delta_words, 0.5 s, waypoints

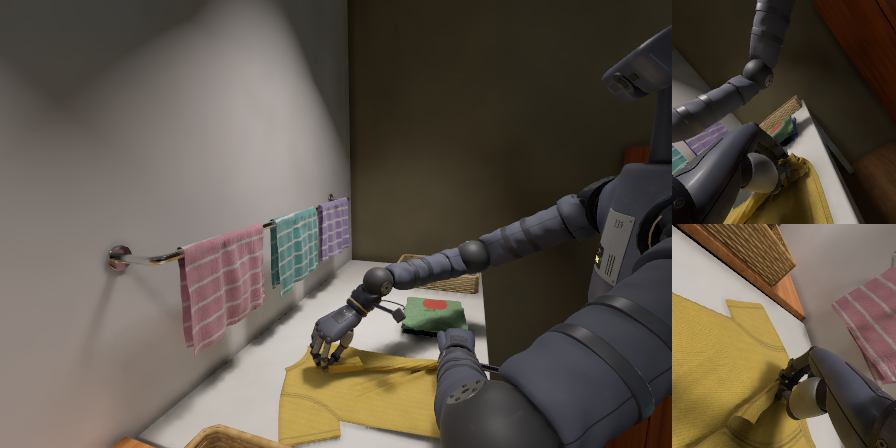R -28 461 725, -24 97 9, -80 -14 -59, 0, tips 17 47 120, 22 60 125, 4 58 124, -12 54 122, -28 55 109. L 281 459 717, 18 82 54, -26 57 -78, 0, tips 15 -47 121, 19 -59 126, 3 -53 124, -12 -50 121, -27 -52 109. Base. Camera 492, 0 18 98, 100 3 0

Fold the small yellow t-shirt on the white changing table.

R right 5 down 5 away 13t501517491i498483494m500493497r500501500l500500500 L right 4 down 2 away 5t504479489i501521492m501505498r500499500l500500500
